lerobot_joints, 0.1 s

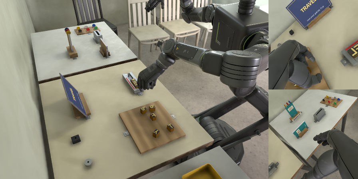R joints 12 68 49 130 -95 102 -87, 365 -382 290, 40 64 -66, 68 -69 -25, 96, tips 15 -12 123, 21 106 124, 4 106 125, -13 107 122, -28 104 102. L joints 114 40 -112 117 59 -72 96, 505 140 96, 1 -5 -100, -98 -18 0, 21, tips 15 -22 124, 15 -72 125, 7 -43 74, -10 -41 65, -22 -39 58. Torso joints 218. Base. Camera 665 871 694, -11 -77 -63, -99 14 0
{"right_j1.pos": 11.7, "right_j2.pos": 67.5, "right_j3.pos": 48.6, "right_j4.pos": 129.9, "right_j5.pos": -95.3, "right_j6.pos": 101.6, "right_j7.pos": -86.8, "right_grip.pos": 100, "right_thumb_x.pos": 15.0, "right_thumb_y.pos": -12.0, "right_thumb_z.pos": 123.1, "right_index_x.pos": 21.1, "right_index_y.pos": 105.6, "right_index_z.pos": 124.2, "right_middle_x.pos": 4.0, "right_middle_y.pos": 106.3, "right_middle_z.pos": 125.3, "right_ring_x.pos": -12.5, "right_ring_y.pos": 106.7, "right_ring_z.pos": 121.6, "right_little_x.pos": -28.2, "right_little_y.pos": 104.4, "right_little_z.pos": 102.2, "left_j1.pos": 114.4, "left_j2.pos": 40.3, "left_j3.pos": -111.8, "left_j4.pos": 117.2, "left_j5.pos": 59.1, "left_j6.pos": -72.3, "left_j7.pos": 96.2, "left_grip.pos": 21, "left_thumb_x.pos": 15.4, "left_thumb_y.pos": -22.1, "left_thumb_z.pos": 124.4, "left_index_x.pos": 15.2, "left_index_y.pos": -71.7, "left_index_z.pos": 125.2, "left_middle_x.pos": 6.5, "left_middle_y.pos": -43.5, "left_middle_z.pos": 74.1, "left_ring_x.pos": -9.7, "left_ring_y.pos": -40.5, "left_ring_z.pos": 65.2, "left_little_x.pos": -21.6, "left_little_y.pos": -39.4, "left_little_z.pos": 58.4, "t1.pos": 218.1, "forward.pos": 0.0, "left.pos": 0.0, "turn_left.pos": 0.0}

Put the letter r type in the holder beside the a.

{"right_j1.pos": 11.8, "right_j2.pos": 67.6, "right_j3.pos": 48.7, "right_j4.pos": 129.8, "right_j5.pos": -95.2, "right_j6.pos": 101.7, "right_j7.pos": -86.7, "right_grip.pos": 100, "right_thumb_x.pos": 14.9, "right_thumb_y.pos": -12.0, "right_thumb_z.pos": 123.1, "right_index_x.pos": 21.1, "right_index_y.pos": 105.6, "right_index_z.pos": 124.2, "right_middle_x.pos": 3.9, "right_middle_y.pos": 106.3, "right_middle_z.pos": 125.3, "right_ring_x.pos": -12.6, "right_ring_y.pos": 106.7, "right_ring_z.pos": 121.6, "right_little_x.pos": -28.2, "right_little_y.pos": 104.3, "right_little_z.pos": 102.2, "left_j1.pos": 117.5, "left_j2.pos": 41.4, "left_j3.pos": -114.8, "left_j4.pos": 118.8, "left_j5.pos": 60.2, "left_j6.pos": -77.6, "left_j7.pos": 89.2, "left_grip.pos": 22, "left_thumb_x.pos": 15.5, "left_thumb_y.pos": -21.9, "left_thumb_z.pos": 124.4, "left_index_x.pos": 15.2, "left_index_y.pos": -72.0, "left_index_z.pos": 125.1, "left_middle_x.pos": 6.5, "left_middle_y.pos": -43.6, "left_middle_z.pos": 74.5, "left_ring_x.pos": -9.7, "left_ring_y.pos": -40.5, "left_ring_z.pos": 65.2, "left_little_x.pos": -20.7, "left_little_y.pos": -39.5, "left_little_z.pos": 59.2, "t1.pos": 217.3, "forward.pos": 0.0, "left.pos": 0.1, "turn_left.pos": 0.0}
